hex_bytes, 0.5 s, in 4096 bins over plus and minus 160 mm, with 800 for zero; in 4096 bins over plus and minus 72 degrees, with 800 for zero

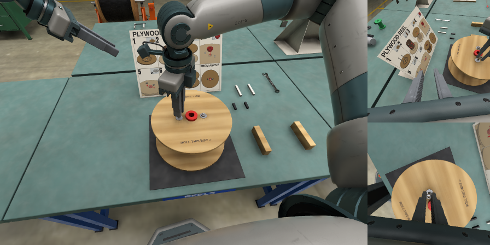R -15 403 360, 0 100 0, 39 0 92, 12. L -233 278 517, 57 74 36, 54 0 -84, 29. Base. Camera 1449, 0 79 61, 100 0 0

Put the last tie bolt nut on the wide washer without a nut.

8018007F98068011B8FFF800800800800800800C66800800800
